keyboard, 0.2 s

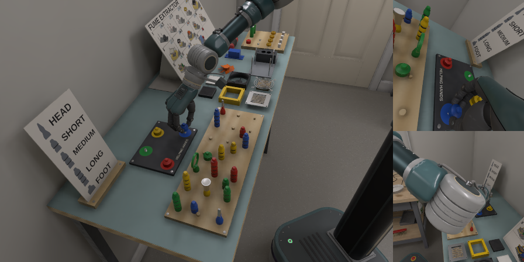R -82 626 675, 0 100 1, -77 1 -63, 17, tips 14 30 124, 24 63 125, 6 62 125, -10 43 56, -22 42 51. Base. Camera 1487, -5 69 72, 100 7 0

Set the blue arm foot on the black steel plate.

> d1 f8 s1 e1 x15
